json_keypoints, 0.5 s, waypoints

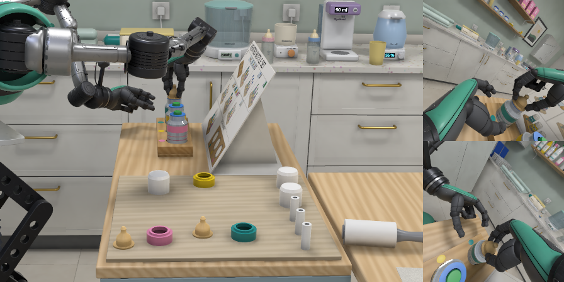R 564 -45 125, 0 3 -100, 0 100 3, 23, tips 15 27 124, 24 65 125, 6 64 125, -10 42 56, -22 42 51. L 504 -5 89, 80 -48 -36, -51 -86 -1, 66, tips 15 -6 124, 24 -87 126, 6 -87 125, -10 -40 66, -22 -39 60. Base. Camera -542 -1703 642, 57 76 -32, 80 -59 2
{"right": {"points": [564.3, -47.7, 244.7, 564.3, -66.1, 124.2, 564.1, -23.2, 125.3], "thumb": [14.9, 26.6, 124.1], "index": [24.1, 64.9, 125.4], "middle": [6.0, 64.0, 124.8], "ring": [-10.0, 42.4, 56.1], "little": [-22.0, 42.4, 50.9]}, "left": {"points": [407.4, 52.5, 132.6, 481.6, -41.5, 88.9, 525.6, 32.2, 89.5], "thumb": [15.0, -6.3, 124.4], "index": [23.6, -86.9, 125.6], "middle": [5.8, -87.5, 125.1], "ring": [-10.0, -40.2, 66.3], "little": [-21.7, -39.3, 59.7]}, "base": [0.0, 0.0, 0.000]}

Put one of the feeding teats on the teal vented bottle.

{"right": {"points": [564.1, -47.6, 245.6, 564.1, -69.6, 125.0, 563.8, -19.5, 126.3], "thumb": [14.6, 22.7, 124.4], "index": [24.2, 69.0, 125.6], "middle": [6.0, 68.0, 125.1], "ring": [-10.4, 41.9, 56.8], "little": [-21.6, 42.4, 50.7]}, "left": {"points": [407.4, 52.5, 132.6, 481.5, -41.7, 88.9, 525.8, 32.4, 89.5], "thumb": [15.2, -6.0, 124.4], "index": [23.6, -87.1, 125.6], "middle": [5.8, -87.7, 125.1], "ring": [-10.1, -40.2, 65.8], "little": [-21.4, -39.3, 59.3]}, "base": [-0.1, -0.1, 0.000]}
